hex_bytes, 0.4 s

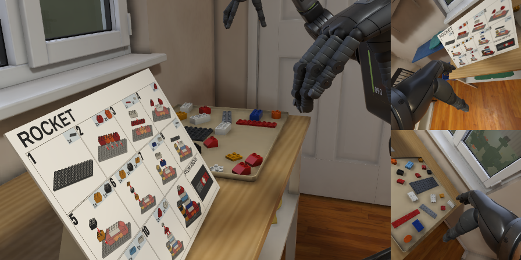R 162 94 1334, 0 100 -1, -100 0 -5, 96, tips 15 -12 123, 21 106 124, 4 106 125, -13 107 122, -28 104 102. L 184 124 472, 0 100 -1, 100 0 5, 96, tips 15 12 123, 21 -106 124, 4 -106 125, -13 -107 122, -28 -104 102. Base. Camera 406, -1 32 95, 100 3 0

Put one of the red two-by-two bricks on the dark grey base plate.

8318087EF8017F68000008008008008008008008008008008008008008008008007D07F88177FF80A8000008008008008008008008008008008008008008008008009FEBB1726
